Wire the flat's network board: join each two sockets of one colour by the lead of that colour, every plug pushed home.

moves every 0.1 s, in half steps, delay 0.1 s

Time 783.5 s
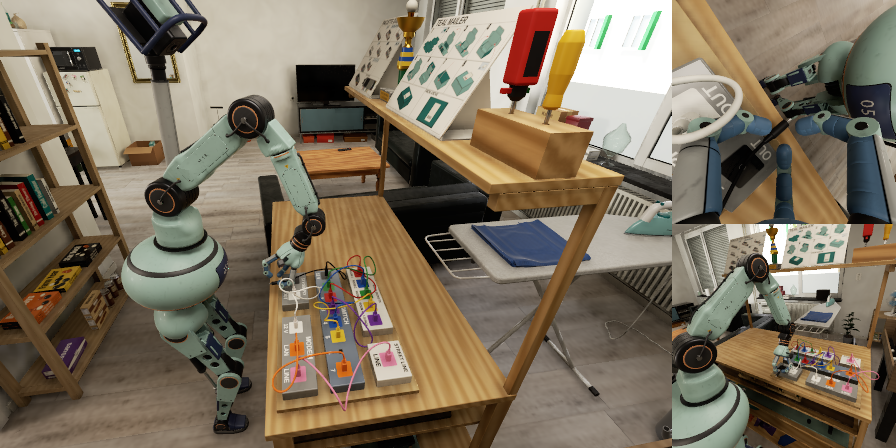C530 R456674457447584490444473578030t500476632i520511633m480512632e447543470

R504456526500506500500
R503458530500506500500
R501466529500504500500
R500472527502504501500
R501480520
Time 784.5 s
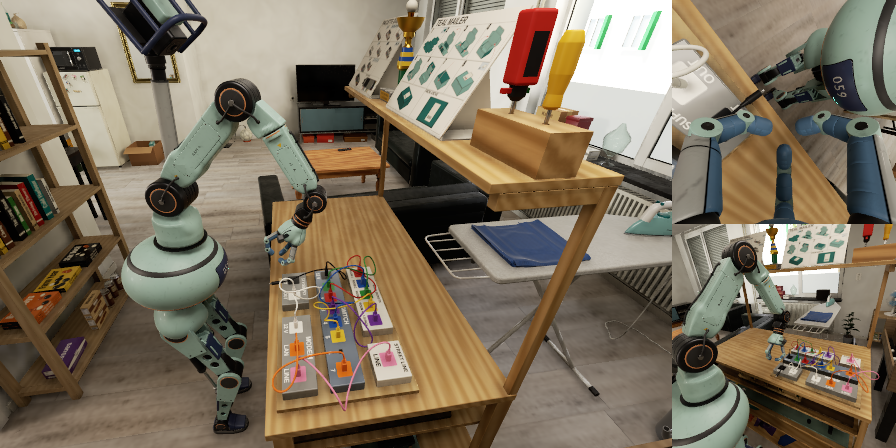C530 R457661467446584493448473581029t500477632i520511633m480512632e440536475

Rt500487510i511507510m489506510
Rt500466516i530517516m470517516
Rt500452512i541524512m459523512
Rt500460504i537521504m463521504
Rt500473498i525515498m475514498
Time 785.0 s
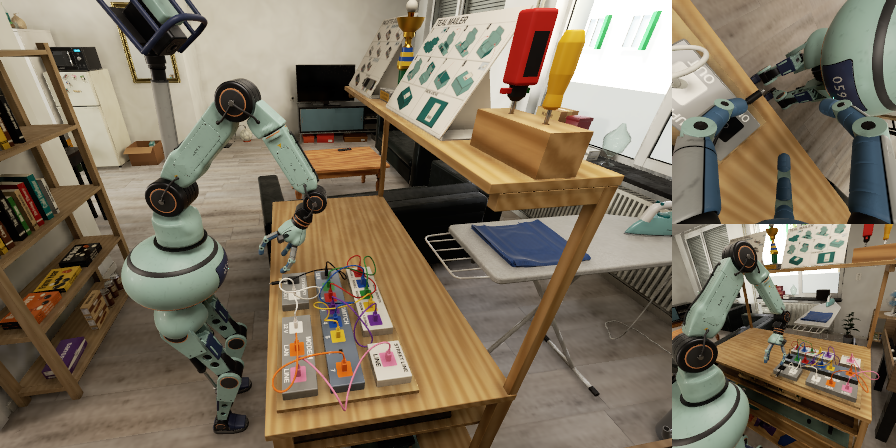C530 R457661467446584493448473581121t500431649i559534649m441534649e440536475

hold
hold
hold
Rt500511500i491495500m509495500
R500502498500500502500t500513500i490494500m510494500
Rt500511499i491495499m510495499
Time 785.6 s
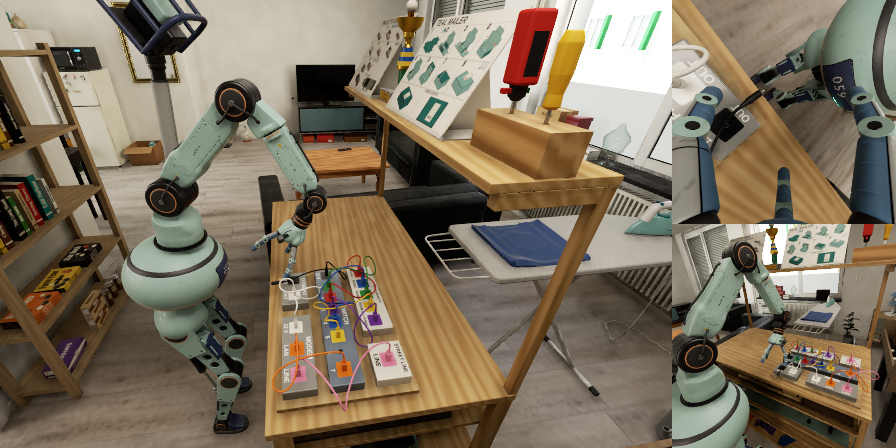C530 R457661467446584493448473581135t500425647i566538647m434538647e440537475

R501502498t500507499i491495499m509495499
R501504496t500505500i490494500m510495500
Rt500505500i490494500m511494500
R500504498t500506500i489494500m511494500
R500504498t500507500i490494500m510494500
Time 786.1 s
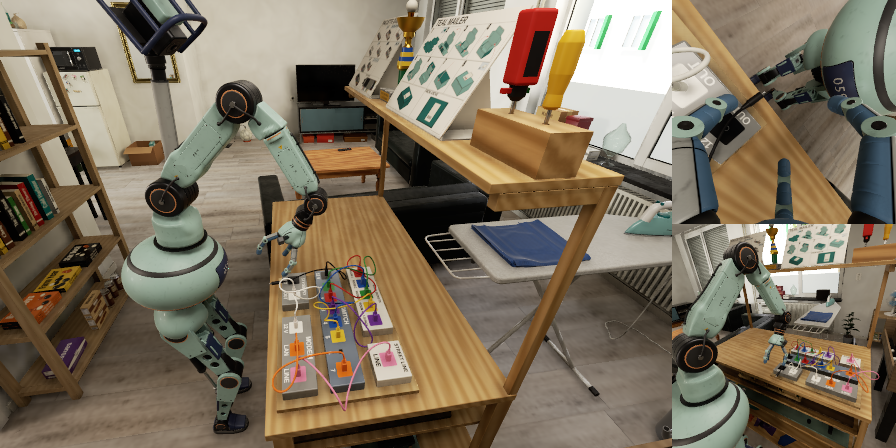C530 R457662466446584494448472581101t500438647i549529647m452528646e441537474

R499504496t500508500i490494500m510494500
R499504496t500508500i490494500m510494500
R499506496t500509500i490494500m510494500
R501506496t500509500i490494500m510494500
R501504496t500510500i490494500m510494500
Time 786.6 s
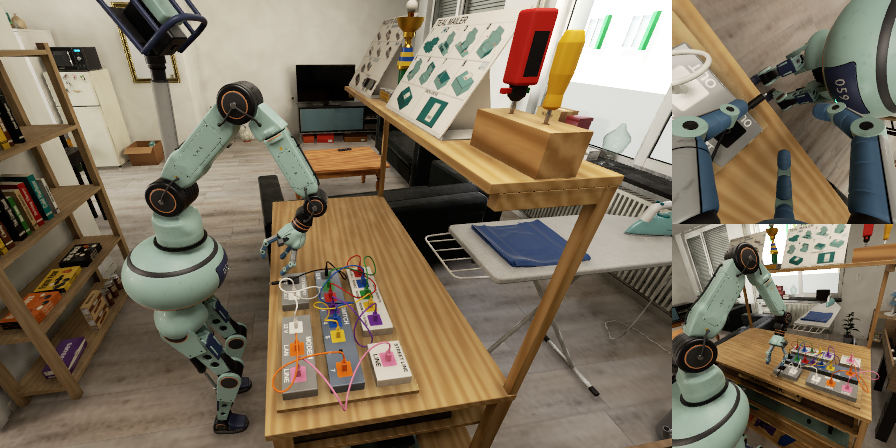C530 R456663465446584494448472581072t500449647i536521647m465520647e442538474

R499504496t500512500i489494500m510494500
R499506496t500512500i489494500m510494500
R499506496t500512500i490494500m509495500
R501506496t500512500i495497500m505497500
R501504496t500512500i496498500m504498500
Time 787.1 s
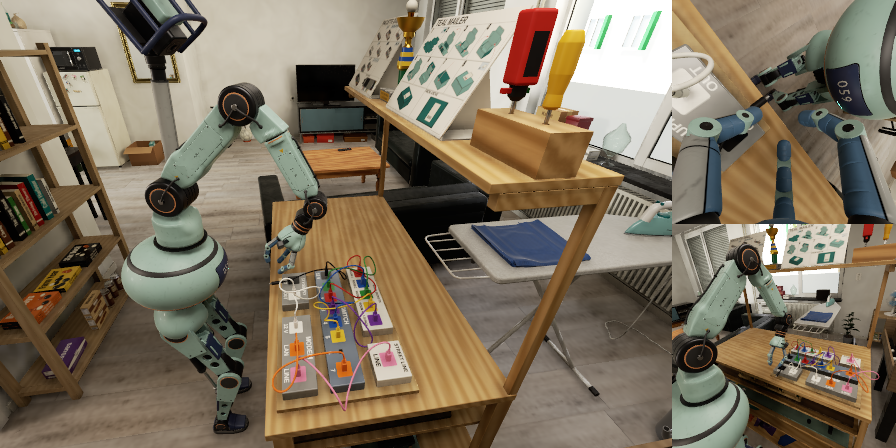C530 R456665464446584494448472581038t500467647i521512647m479512647e443539473

R501504496t500502499i496498499m503498499
R499506494t500504498i492495497m508495497
R499506494t500502499i498499499m502499499
R499506496t500507499i495497498m505497498
R499506496t500509498i492495496m508495496
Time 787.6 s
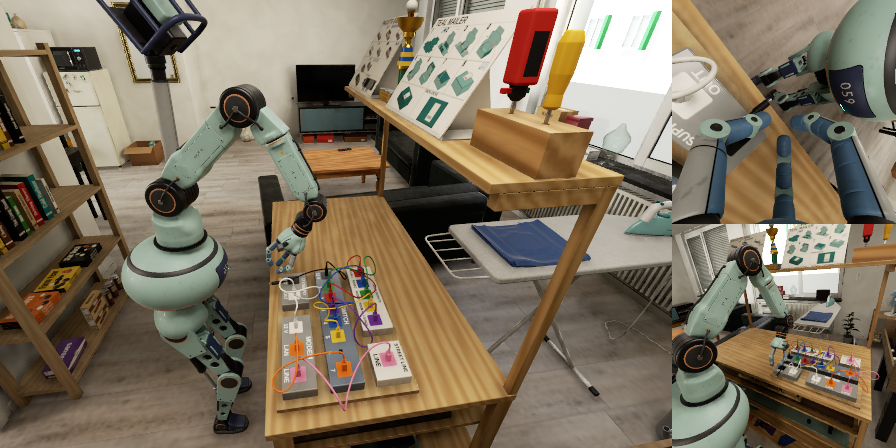C530 R456666463446584494448472581023t500476645i515509645m485509645e443540472

R499506496t500501501i504502501m496502501
R501506496t500498502m494504503
R501506496
R499506494
R499504494i501501501
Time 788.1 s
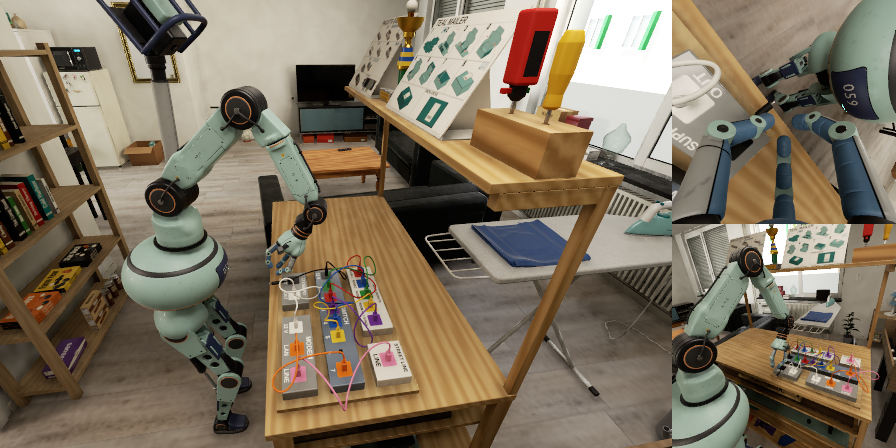C530 R456668462446584494448472581025t500479647i518510646m482510646e444541471

R501504496
R501506496
R499508496
R499506494
R499506494
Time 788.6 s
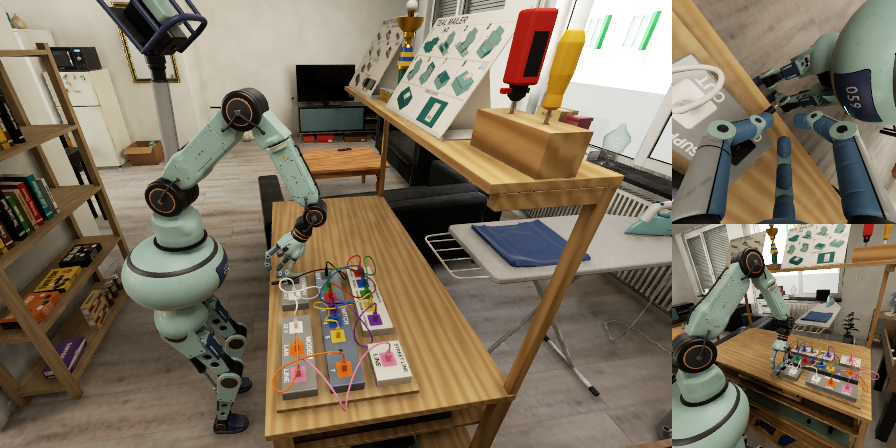C530 R456669460446584494448472581027t500478647i518511647m482511647e445542471

R499506496
R499506496
R501506494
R501506494
R499506496
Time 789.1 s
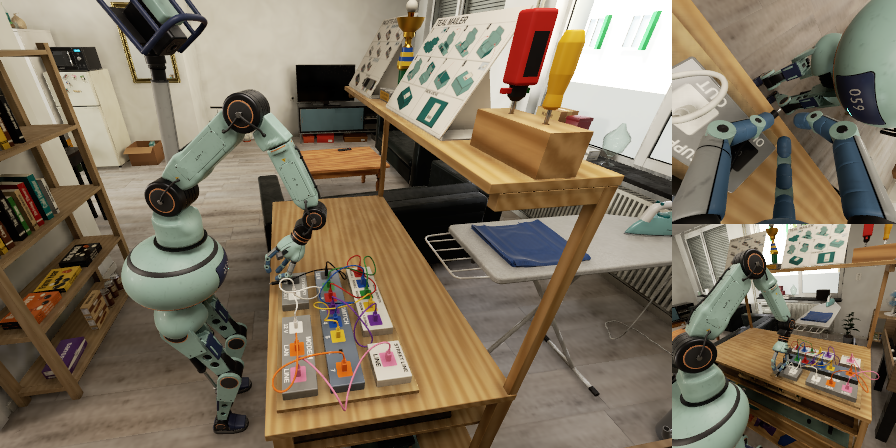C530 R456671459446584494448472581027t500478647i518511647m482511647e446543470

R499508496
R499508496
R501504496
hold
hold
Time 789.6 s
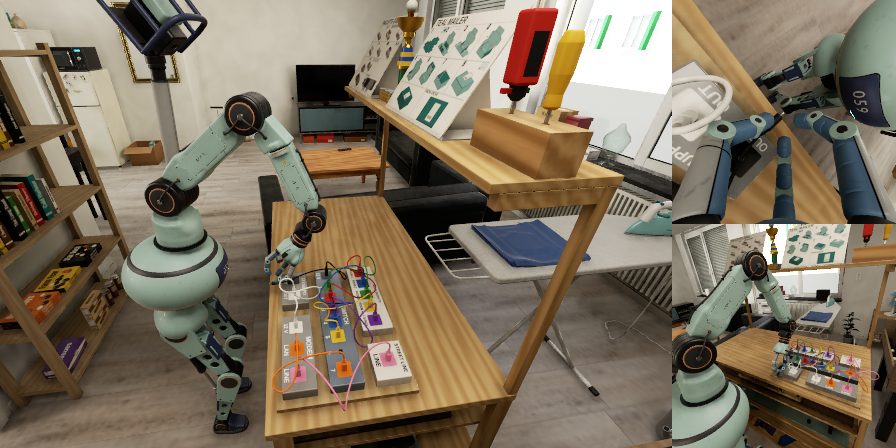C530 R456672458446584494448472581027t500478647i518511647m482511647e447544469

hold
R498502500
R498506500500498500500
R498510500
R498512499
R498512499
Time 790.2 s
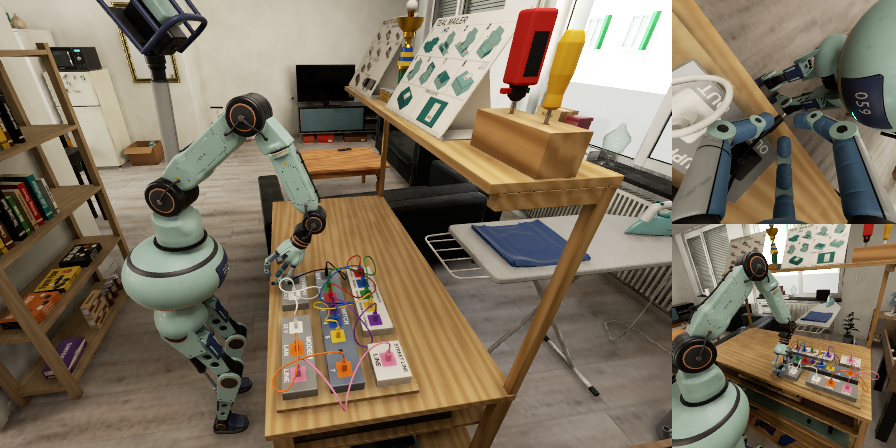C530 R456674458446584493447472580027t500478647i518511647m482511647e448545469

R500512500
R500510500
R500510500
R498510500
R500508500
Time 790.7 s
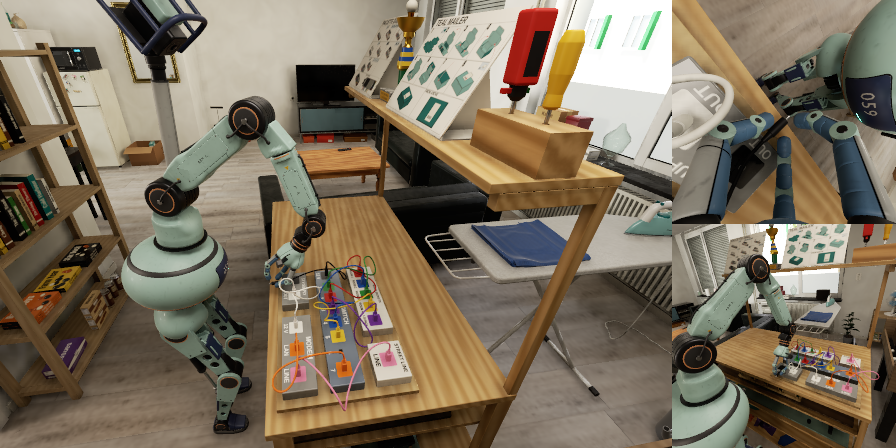C530 R455677457446584493447472580027t500478647i518511647m482511647e449547469

R500506500
R500506500
R500506500
R500504500
hold
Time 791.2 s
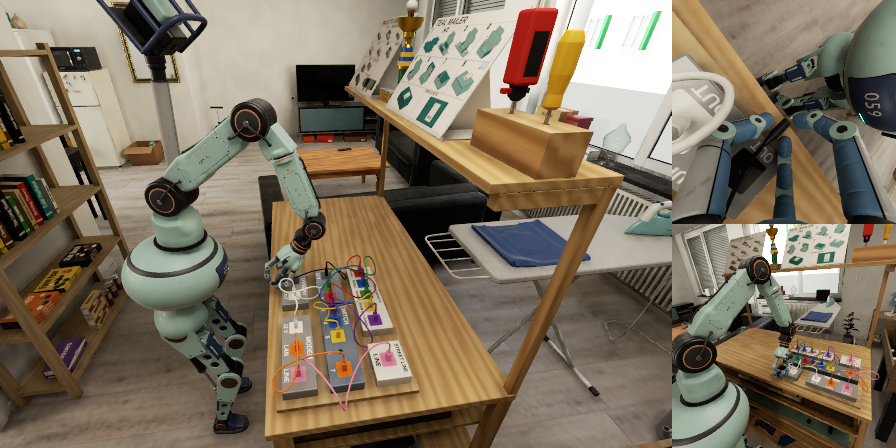C530 R455679457446584493447472580026t500478647i518511647m483511647e450548469

R500500500
Rm498499500
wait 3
Rm498499500
hold
hold
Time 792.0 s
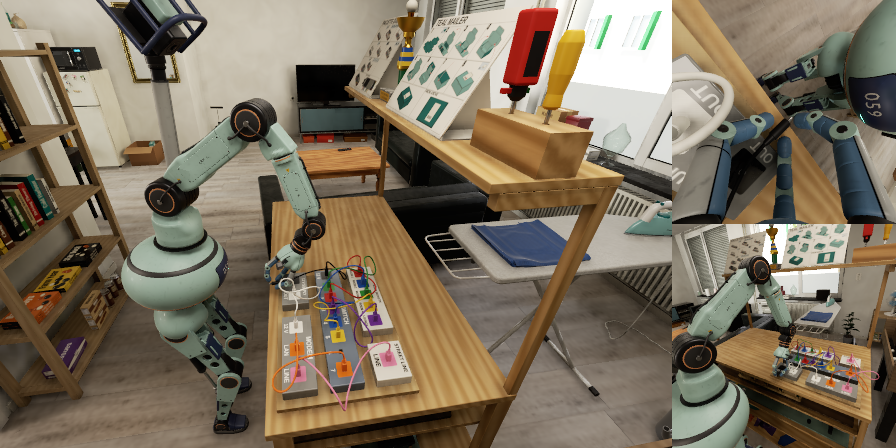C530 R455679457446584493447472580027t500478647i518511647m482511646e450548469

Rm498499501
hold
Rm498499501
hold
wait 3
Rm498498500
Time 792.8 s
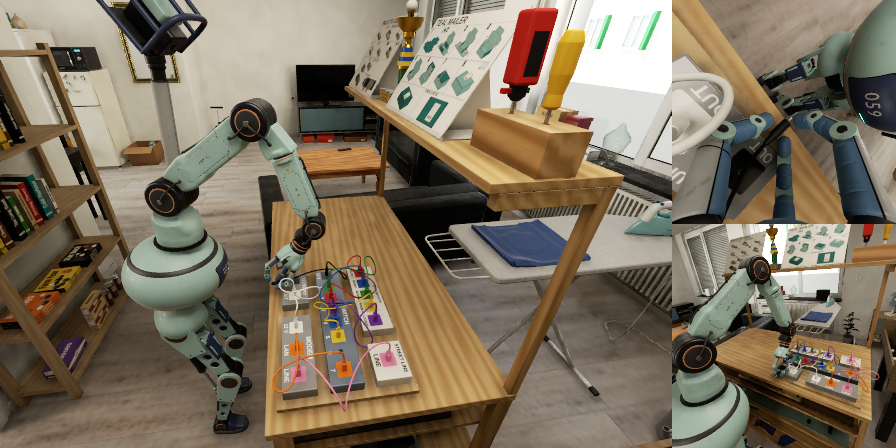C530 R455679458446584493447472580027t500478647i518511647m482511647e450548469

hold
hold
hold
Rm498499500
hold
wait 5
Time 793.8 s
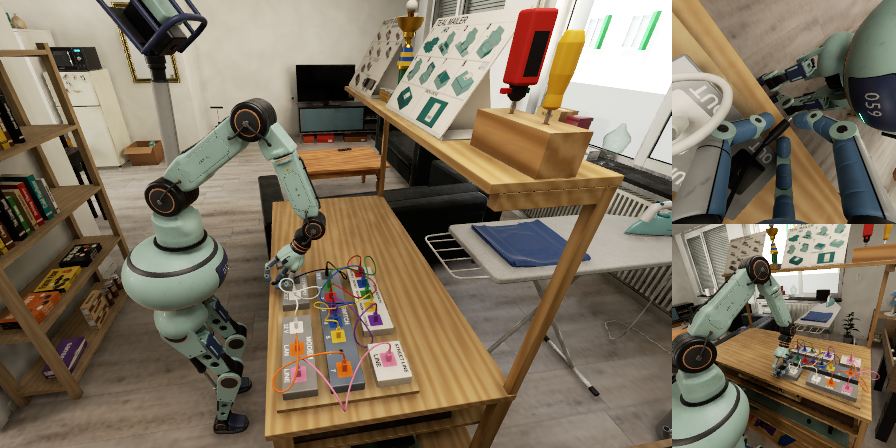C530 R455679458446584493447472580027t500478647i518511647m481510646e450548469

Rm498500501
hold
hold
hold
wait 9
Rm499501500
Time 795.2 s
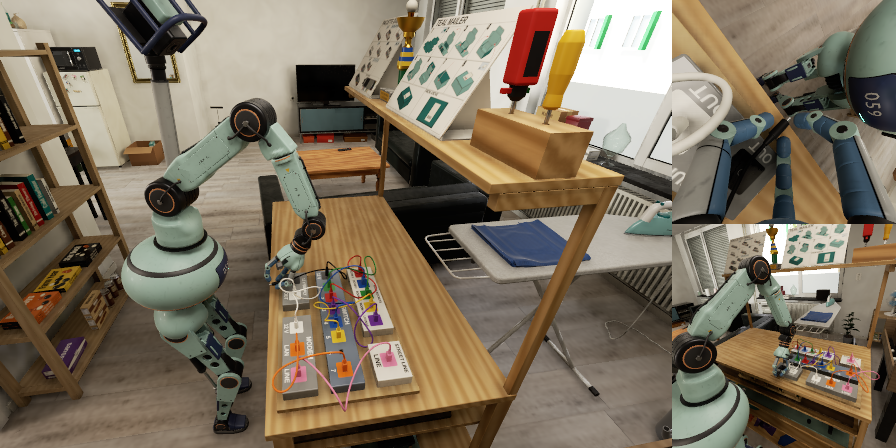C530 R455679457446584493447472580027t500478647i518511647m482511646e450548469

hold
hold
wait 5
Rm499500501
hold
hold
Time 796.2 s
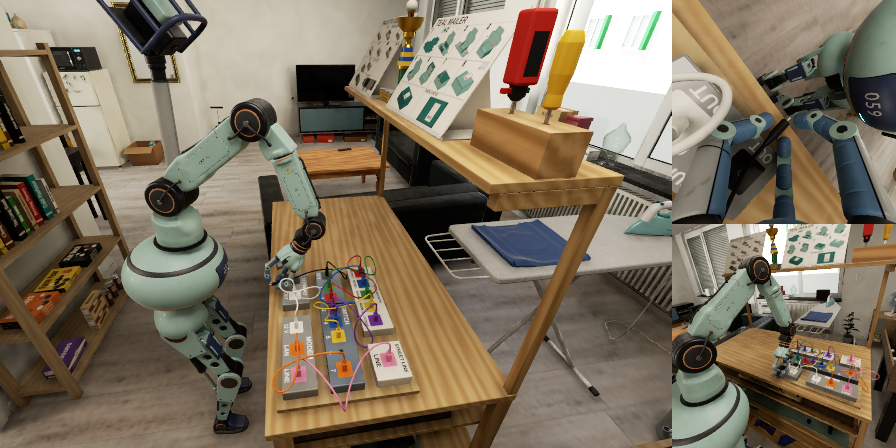C530 R455679457446584493447472580027t500478647i518511647m481511647e450548469

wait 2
Rm499500500
hold
Rt500503500i498498500m502499500
R498502500500500498500t500504498i496497498m505497498
R498502499499500494500t500507497i492495496m509494496
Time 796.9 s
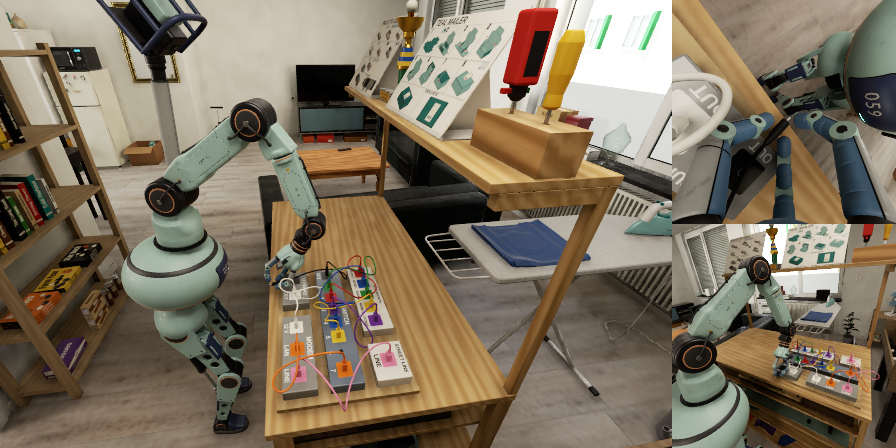C530 R455679458446584493447472580025t500480647i517510647m482511647e450548469

R498504499499500494500t500509496i489494494m512493494
R498506500501500494500i492495496m509495496
hold
Rt500504499i498499500m503495498
R500500500t500503499i500500501m502495499
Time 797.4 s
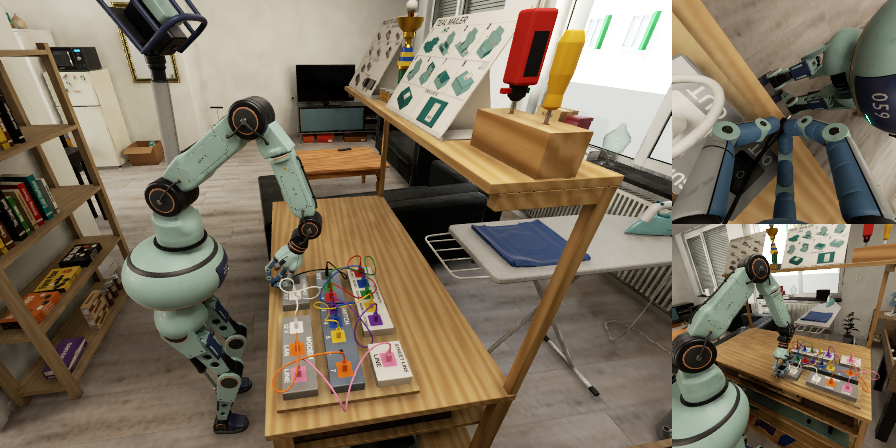C530 R455680457450586493446475580006t500486644i507503641m491507643e449546469

Rt500502500i502502502m500496500
Rm500497500
Rt500505498i498499499m505494497
Rt500507497i495497497m508493495
R500498500t500508497i494496497m509492495
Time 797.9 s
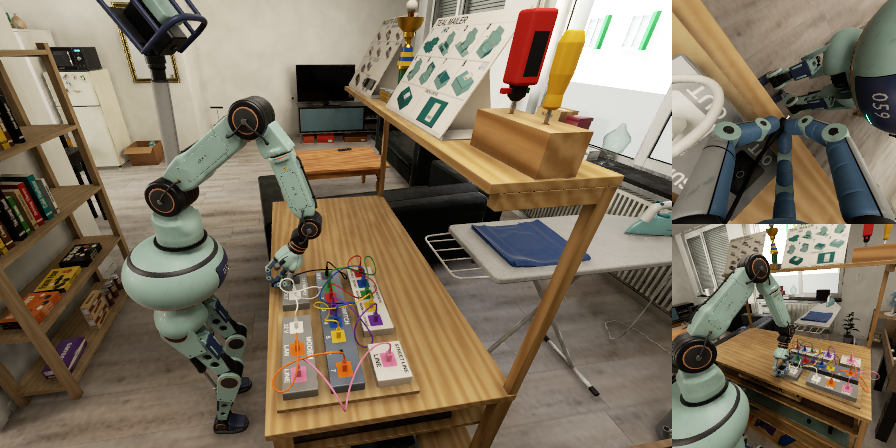C530 R455680458450586493446475580006t500486645i507504642m491507644e449546469

R500494500
R500490500t500508497i497498499
R502486500t500509496i497499499m508491494
R502482500m509490494
R502480501
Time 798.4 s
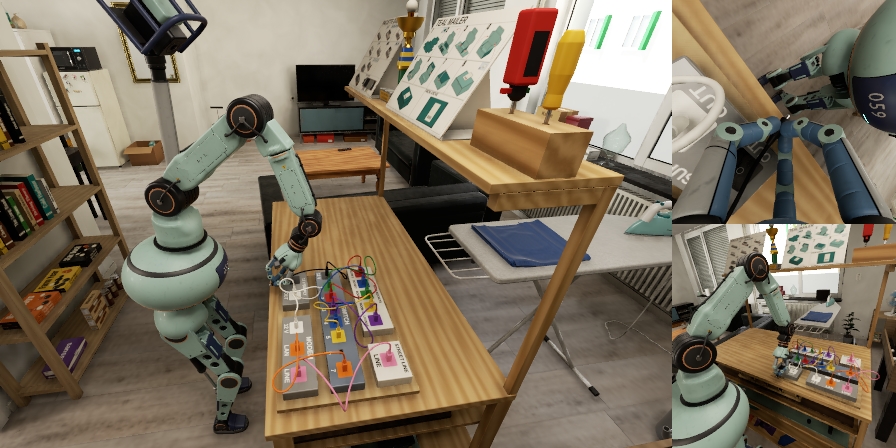C530 R455677457450586493446475580003t500487645i504502641m491507645e447544469

R502482501
R504486501
R502490500
hold
R500498500i497499499m508489493
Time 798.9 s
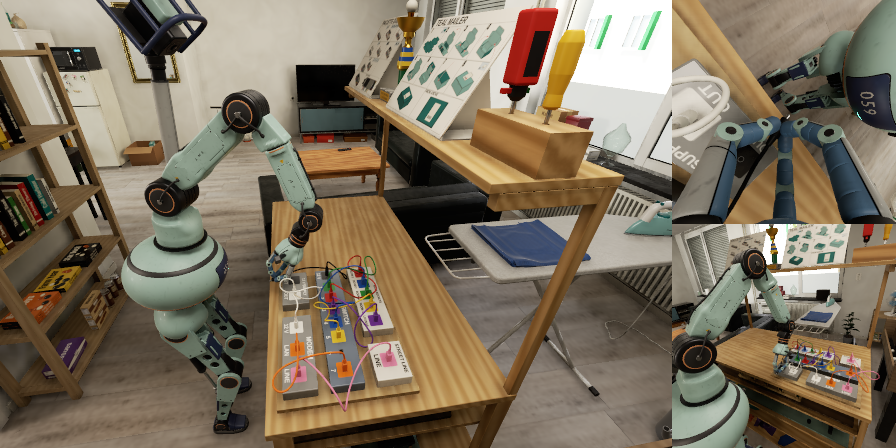C530 R456673458450586493446475580002t500487645i504502641m491507645e445542469

hold
hold
hold
R502500500501512496500
R504498501502524491500
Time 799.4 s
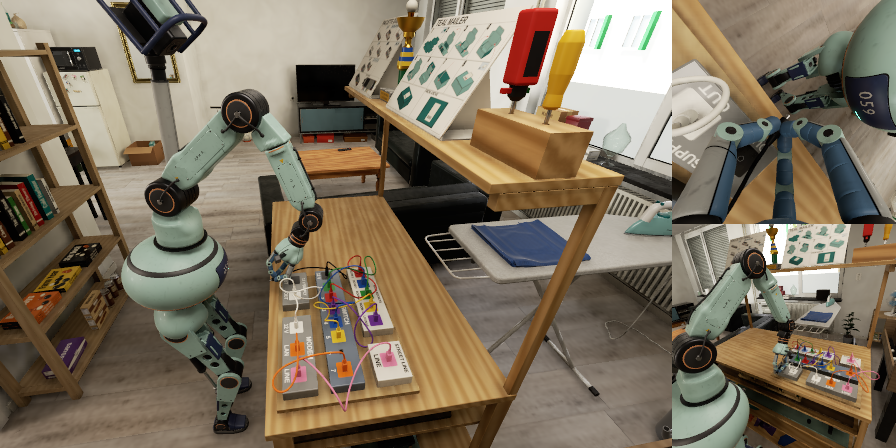C530 R456673458450586494447475581002t500487645i503501641m491506645e445542469

R506496501501534487500
R511496502500542484500i497500499m508488493
R511496502497550480500
R511496504495554477500t500510495i497499498
R511496504492556475500t500509496i496499498m511493493
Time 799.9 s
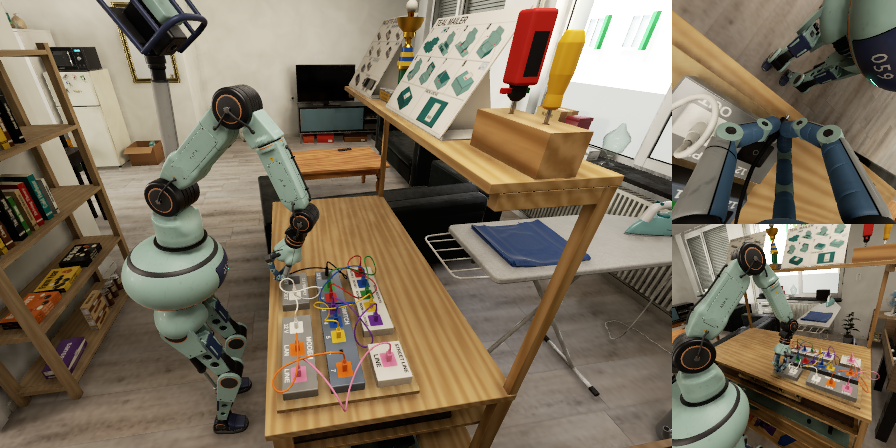C530 R459672459467594511482483597002t500487645i503501641m491506645e439537464

R511496504490554474500
R512496506488552474500
R510496506483550473500
R510498506480544474500t500507497i498500499m508493495
R508498506478532476500
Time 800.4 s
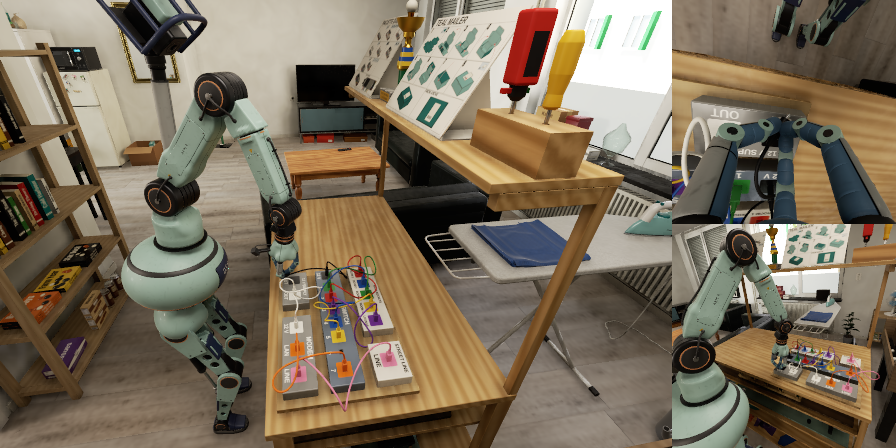C530 R463672460494600508523493597000t500490645i503501641m493506644e430529467

R507500504481522482500t500506497i497499499m508494495
R505500505485514487500t500499502i506504505m497500502
R503500503489508490500t500500501i503503503m501498500
R502500501495504495500t500498502i506504505m498501502
R500500500t500499500i503502502m499501501
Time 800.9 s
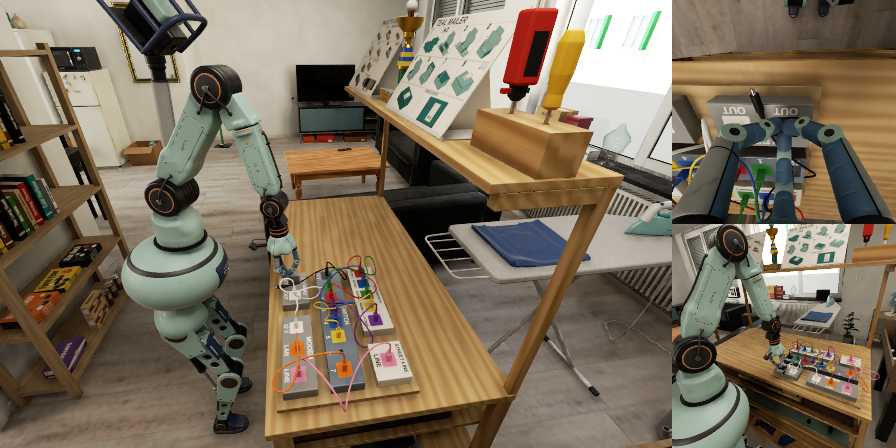C530 R465672461509599494538502593002t500490646i507504644m492505645e428527471

hold
R500500500t500498500i503502500m497502500
R508500500499500502500t500491500i508505500m491505500
R516500500499498506500
R530502497502496508500
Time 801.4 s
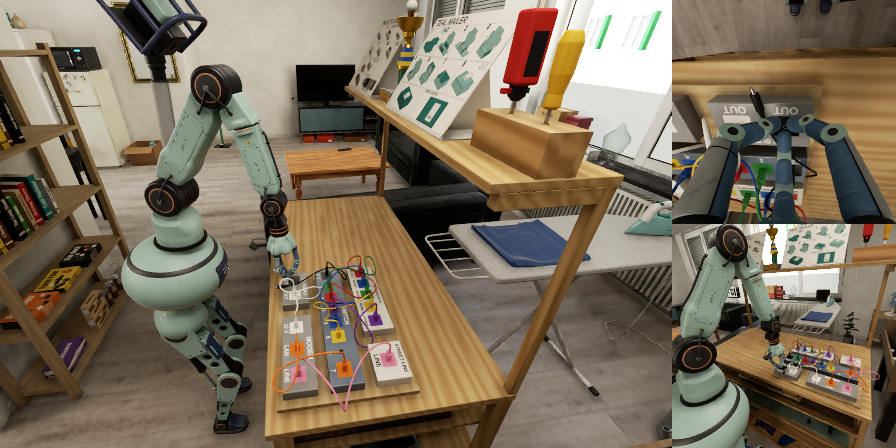C530 R466672461506600494538504593019t500482646i515509646m485509646e429528471

R546506495506496507500
R548508495508496506500
R542510496508496506500
R530510497505496505500
R520508499
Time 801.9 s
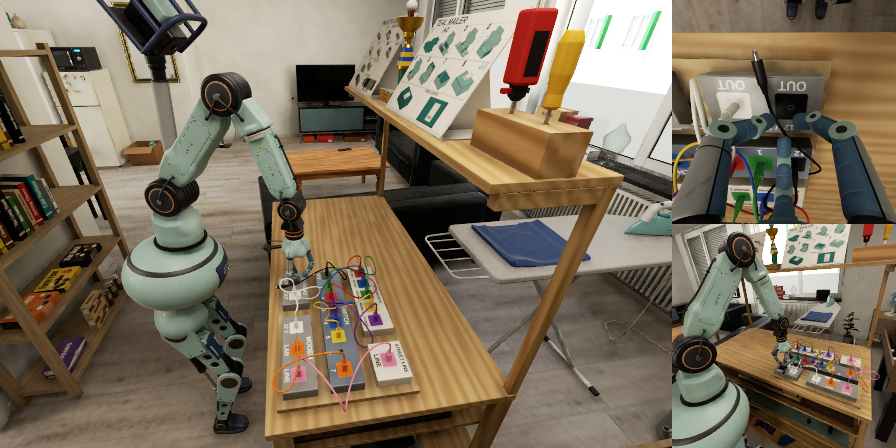C530 R476674460501600499534501594025t500480646i517510646m482511646e436534469

R514504499502500500500
hold
R502502500
R502502500500500500500
R500500500
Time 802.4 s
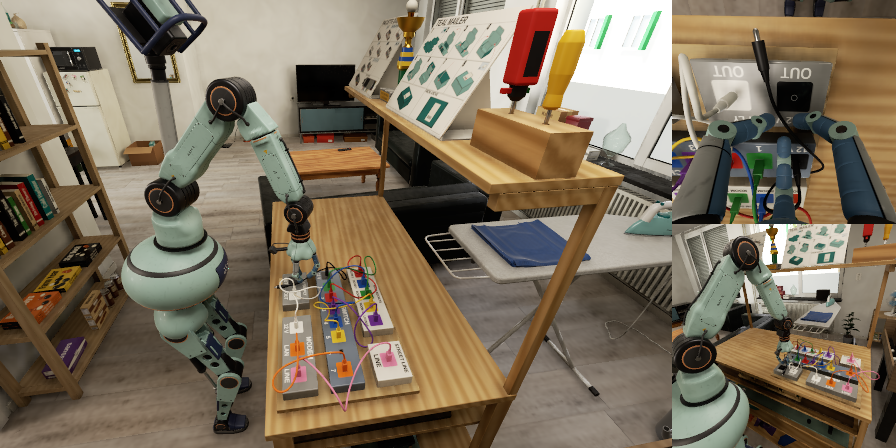C530 R479675460500600500534500594025t500480646i517510646m482511646e438535469

hold
hold
hold
R502502500
R503504497
R503508495
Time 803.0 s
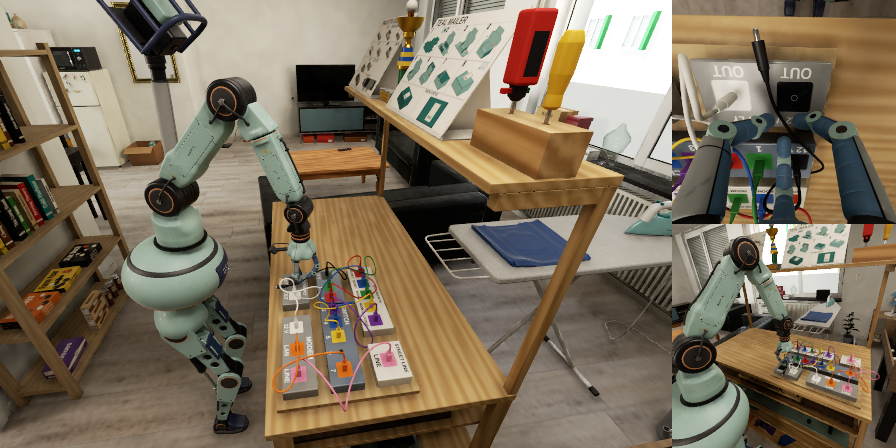C530 R479675460500600500534500594025t500480646i517510646m482511646e438535468

R501510496
R501510496
R500508498
R500508500
R500506500
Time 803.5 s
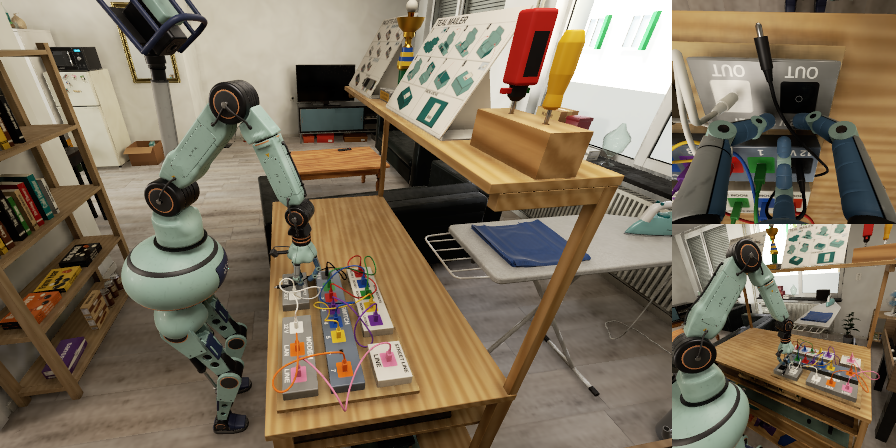C530 R479677459500600500534500594025t500480646i517510646m482511646e440537468

R500506500
R500500500t500504500i496498500m504498500
Ri497498500
Ri497498500m504498500
Rt500504500i496498500m504497500
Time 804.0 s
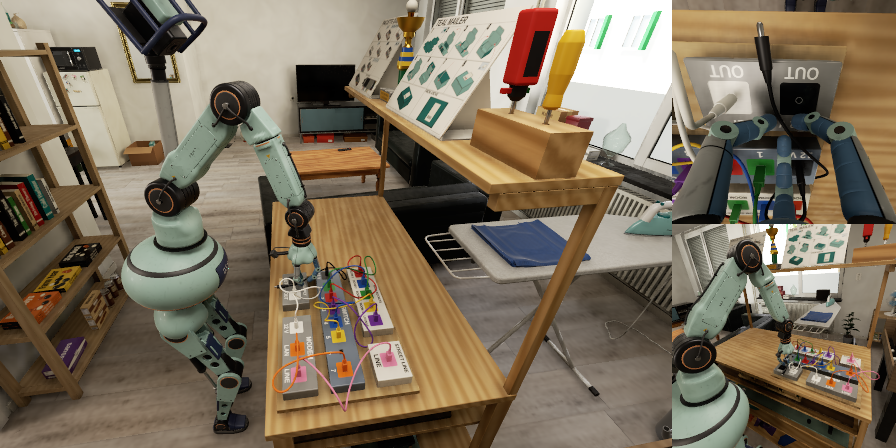C530 R479678459500600500534500594018t500483646i515509646m485509646e440537468

Rm504497500
Rt500504500i496498500m504497500
Rt500504500i496498500m504498500
Rt500504500i496498500m500501500
Rt500504500i496497500m500500499
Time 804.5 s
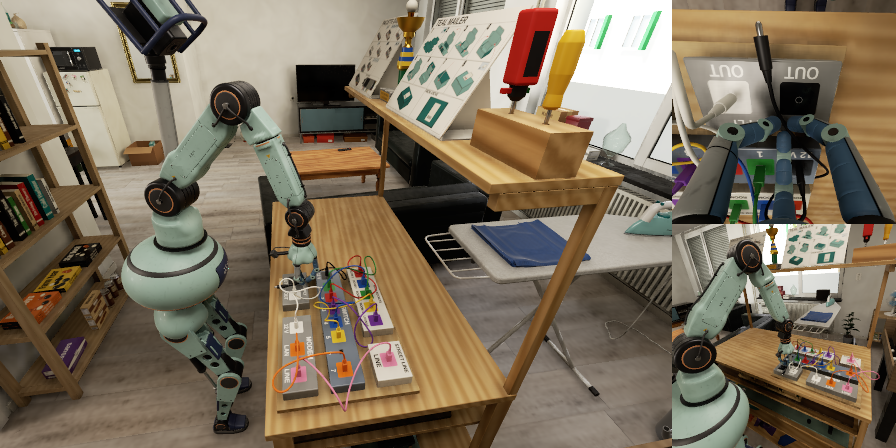C530 R479678459500600500534500594008t500488646i510506647m489506647e440537468

Rt500505500i496497500
Rt500505500i495497500
Rt500506499i495496499
Rt500507499i496497499m500501500
Ri499498499
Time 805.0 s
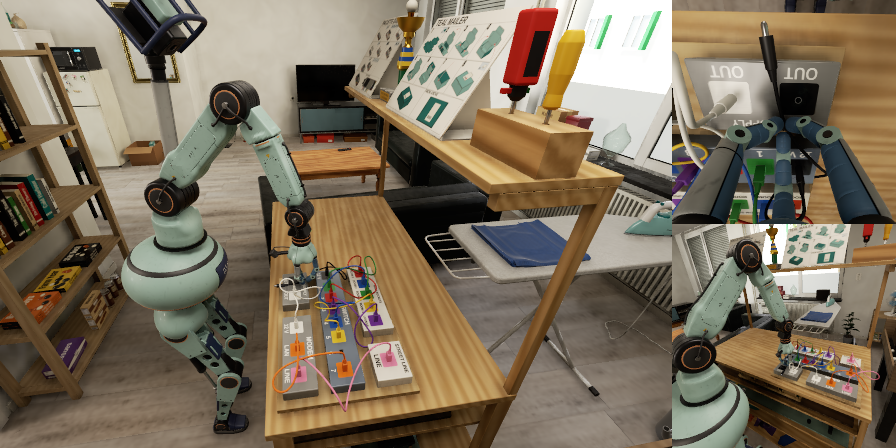C530 R479677459500600500534500594006t500491648i508506648m487506647e440537468

Rt500506497i493494496m505498498
Rt500509494i489491493m511495495
Ri488491493
Rt500510495
hold
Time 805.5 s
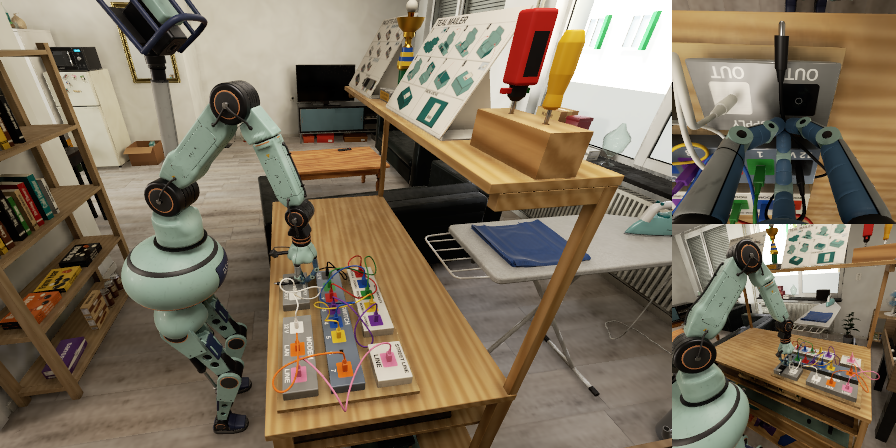C530 R479677459500600500534500594003t500492648i507506648m490505646e440537468

hold
hold
hold
hold
hold
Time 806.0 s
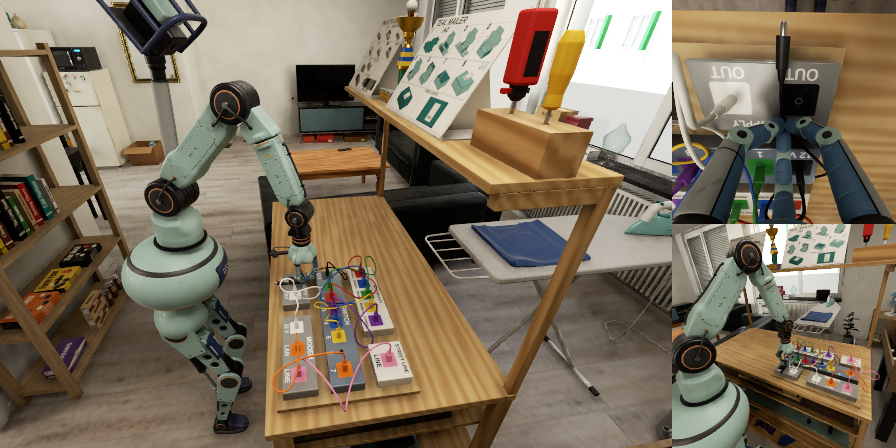C530 R479677459500600500534500594002t500493648i507506648m490505646e440537468

hold
hold
hold
hold
hold
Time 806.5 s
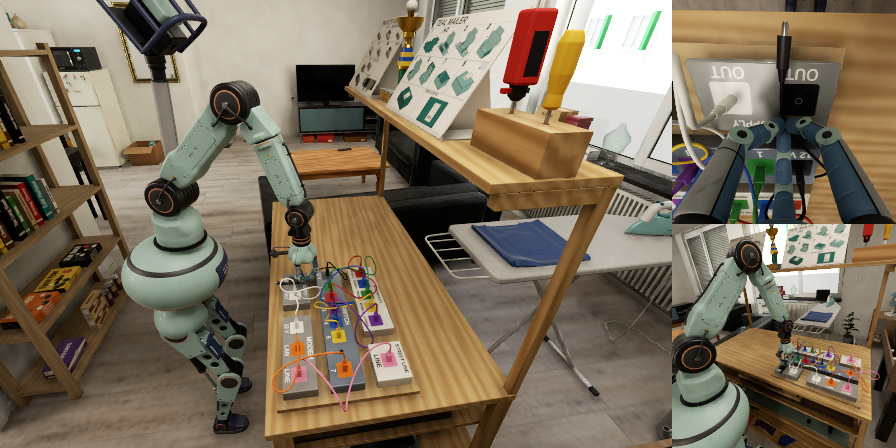C530 R479677459500600500534500594002t500493648i507506648m491505646e440537468

hold
hold
hold
hold
hold
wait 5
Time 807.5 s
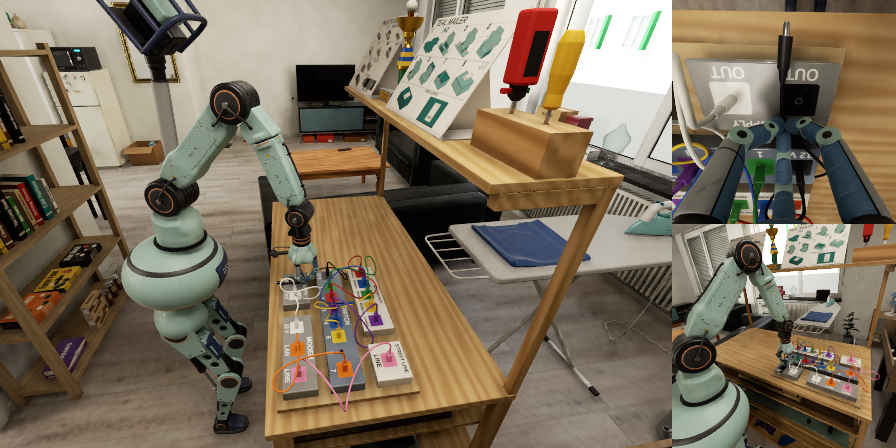C530 R479677459500600500534500594002t500493648i507506648m491505646e440537468

hold
R492502502
R486502503
R482504504
R482504504
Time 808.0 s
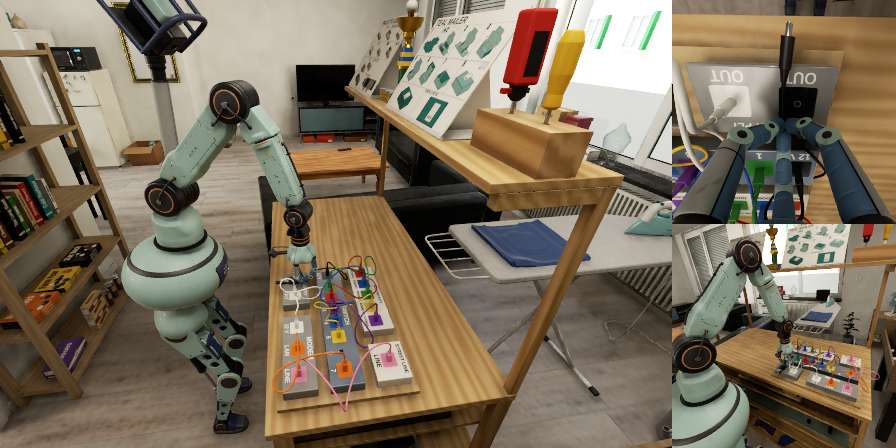C530 R478677459500600500534500594002t500493648i507506648m491505646e439536468

R481502505
R479504505
R481504505
R482502504
R488504503
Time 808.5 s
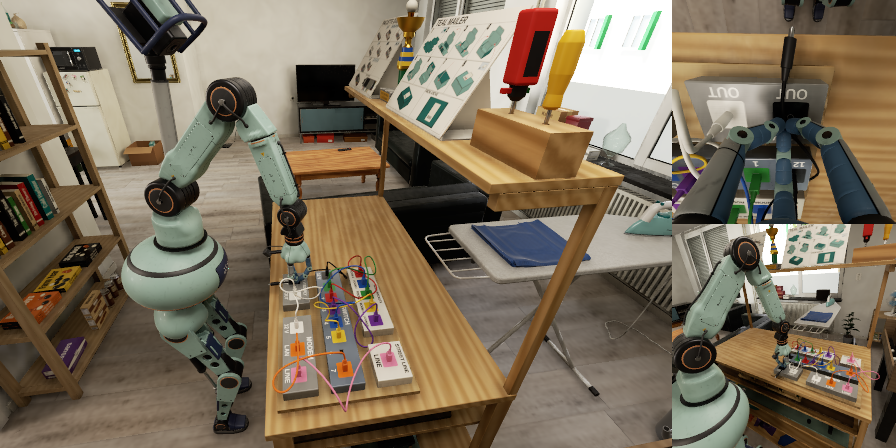C530 R473677460500600500534500594002t500493648i507507648m491505646e437534468

R492504502
R494502501500500502500
hold
hold
R499504506
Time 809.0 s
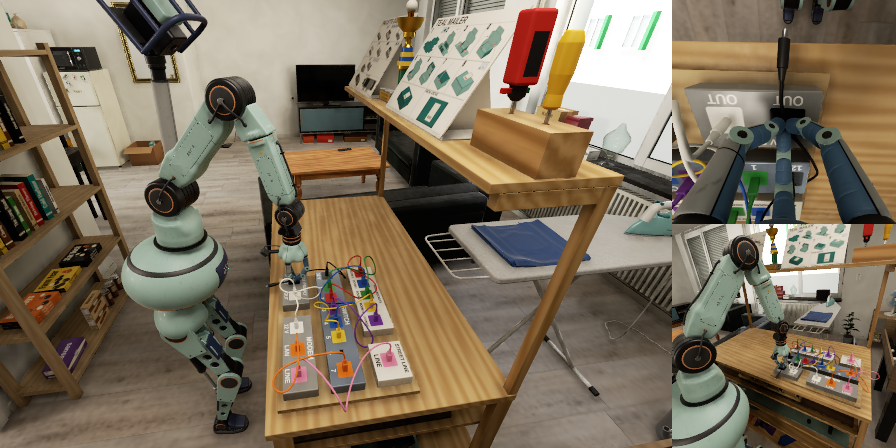C530 R471677460500600500534500594002t500493648i507506648m491505645e437534468

R498504511
R496504511
R498502511i489491494
Rt500504497i494494496m503499498
Rt500494498i504500498m496503500
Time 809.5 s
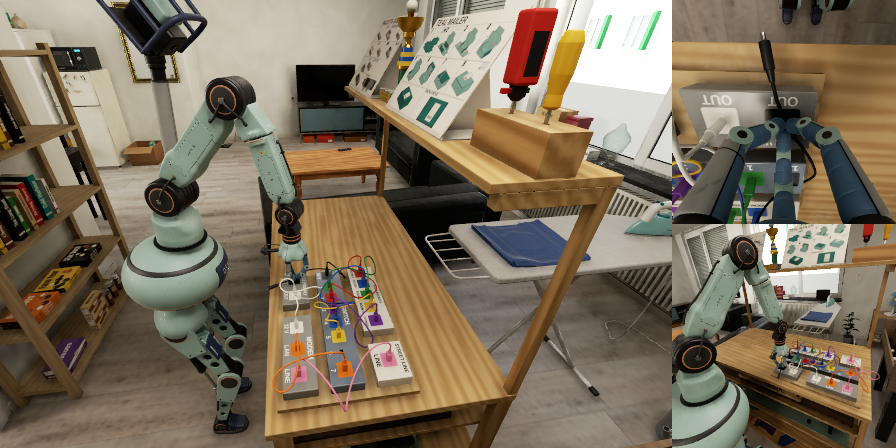C530 R471677463500600500534500594002t500493648i507506648m491505645e437534470

R500500502t500487499i511504499m491506501
Rt500486499i512505499m491507501
R500496500t500490500m493505501
R500496500t500497500i504502500
R500492500m499500500
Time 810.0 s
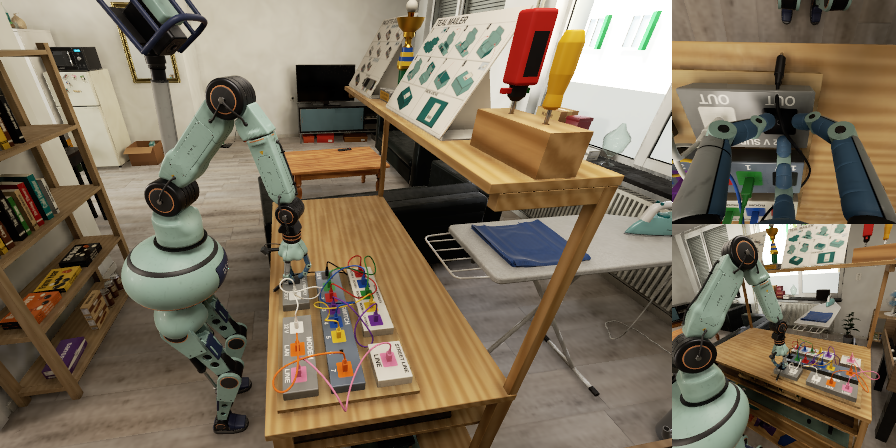C530 R471677463500600500534500594027t500478646i518511646m482511646e436534470

R500490500
R500492500
hold
hold
R500500500
